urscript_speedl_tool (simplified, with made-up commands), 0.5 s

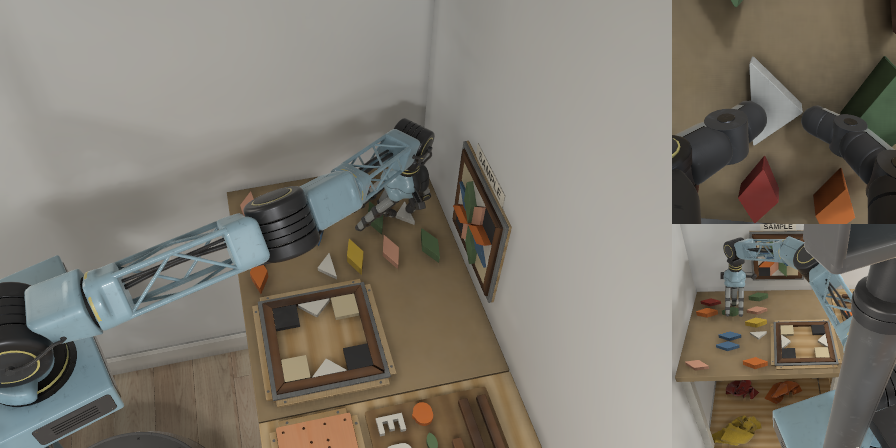R 124 1343 1207, -4 99 13, -96 0 -28, 25, tips 0 -25 176, 30 124 157, 0 23 178, -30 123 158. Base. Camera 1376, -3 76 65, 100 4 0

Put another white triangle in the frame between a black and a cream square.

speedl(in_tool([0.000, 0.000, 0.002, 0.00, 0.00, 0.00]), a=5)
rq_move(255)
set_thumb([0.000, 0.006, -0.002])
set_index([0.000, 0.000, 0.000])
set_middle([0.000, -0.021, 0.000])
set_ring([0.000, 0.000, 0.000])
set_base([0.000, 0.000, 0.000])
